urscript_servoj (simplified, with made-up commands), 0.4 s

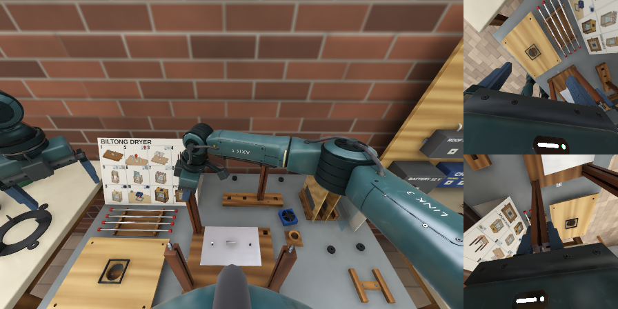R joints 78 -2 -90 68 -96 70 -19, 471 137 262, 0 29 -96, -100 2 0, 26. L joints 46 73 -32 112 84 -108 71, 390 389 372, 0 0 -100, 63 -77 0, 110. Torso joints 494. Base. Head 0 40. Camera 114 0 712, 77 0 -64, 0 -100 0
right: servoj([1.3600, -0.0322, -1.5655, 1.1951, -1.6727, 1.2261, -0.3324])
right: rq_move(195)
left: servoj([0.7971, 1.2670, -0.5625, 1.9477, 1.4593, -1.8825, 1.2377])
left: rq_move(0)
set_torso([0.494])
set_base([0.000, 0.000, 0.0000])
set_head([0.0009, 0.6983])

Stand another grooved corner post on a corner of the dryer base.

right: servoj([1.3450, -0.0371, -1.5744, 1.1804, -1.6803, 1.2125, -0.3416])
right: rq_move(227)
left: servoj([0.7973, 1.2659, -0.5630, 1.9460, 1.4584, -1.8826, 1.2366])
set_base([0.000, 0.000, -0.0001])
set_head([0.0025, 0.6977])
